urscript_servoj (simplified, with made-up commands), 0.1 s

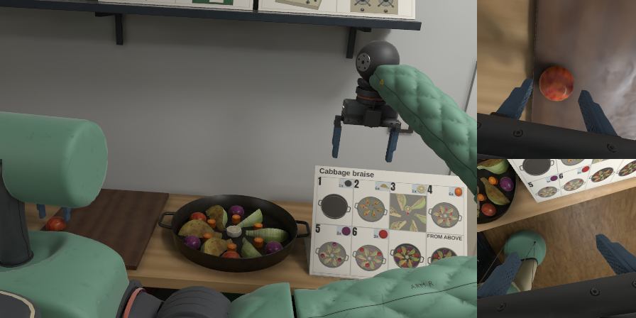R joints 163 77 -128 111 -65 116 -146, 529 -546 380, 0 0 -100, 0 -100 0, 110. L joints 114 58 -114 118 -81 81 54, 677 289 58, 0 0 -100, -5 -100 0, 67. Torso joints 536. Camera -409 -330 705, 93 6 -36, 9 -99 5
right: servoj([2.8393, 1.3513, -2.2373, 1.9299, -1.1285, 2.0231, -2.5483])
right: rq_move(0)
left: servoj([1.9924, 1.0075, -1.9947, 2.0535, -1.4088, 1.4141, 0.9340])
left: rq_move(99)
set_torso([0.536])

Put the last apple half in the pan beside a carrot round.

left: servoj([1.9677, 1.0083, -2.0005, 2.0582, -1.4329, 1.3951, 0.9412])
